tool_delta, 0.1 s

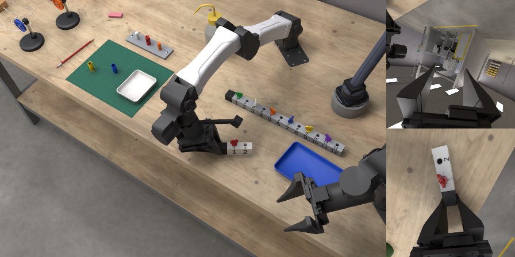R -29 1054 647, 27 95 -13, -5 -12 -99, 24. L 116 942 393, -93 35 -7, 13 13 -98, 65. Camera 1070, -8 82 56, 100 10 0

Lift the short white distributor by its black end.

R506501483497501504490 L490477490504500507496
